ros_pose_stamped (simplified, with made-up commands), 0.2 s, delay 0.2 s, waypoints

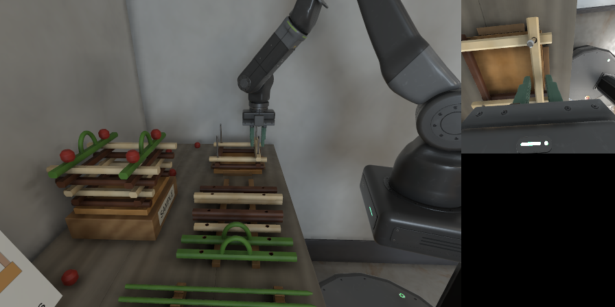R 513 -192 86, 0 0 -100, -96 -29 0, 27. Base. Camera 331 597 397, 31 -86 -40, -94 -34 -1
pose: {position: {x: 0.5130, y: -0.1921, z: 0.0855}, orientation: {x: 0.803, y: -0.595, z: 0.001, w: 0.000}}
gripper: {position: 0.0269}
base: {forward: 0.0000, left: 0.0000, turn_left: 0.000}

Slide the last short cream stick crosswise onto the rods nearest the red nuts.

pose: {position: {x: 0.5112, y: -0.1772, z: 0.1284}, orientation: {x: 0.837, y: -0.547, z: 0.000, w: 0.000}}
base: {forward: 0.0004, left: 0.0001, turn_left: 0.000}
